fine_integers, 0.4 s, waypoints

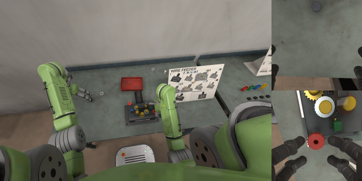R 346 -193 127, 0 0 -100, 99 -12 0, 36, tips 18 -26 147, 18 26 146, -18 25 146, -18 -25 146. L 468 311 221, 0 0 -100, 0 -100 0, 126, tips 18 74 147, 18 -74 147, -18 -74 147, -18 74 147. Base. Head -8 58. Camera 100 -9 830, 52 -7 -85, -14 -99 0
34617,-19264,12715,-23531,-20753,34,3557,1845,-2604,14685,1842,2552,14601,-1842,2546,14620,-1842,-2544,14609,46770,31055,22127,31400,2,-6,12610,1842,7400,14657,1842,-7406,14654,-1842,-7406,14654,-1842,7408,14654,0,0,0,-1410,10119

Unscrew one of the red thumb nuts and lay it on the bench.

34624,-19225,12870,-23526,-20763,30,2352,1845,-1761,14685,1842,2152,14701,-1842,1990,14643,-1842,-2144,14709,46787,31097,22361,31432,-2,-31,12610,1842,7400,14657,1842,-7406,14654,-1842,-7406,14654,-1842,7408,14653,-36,-14,-9,-1431,10093
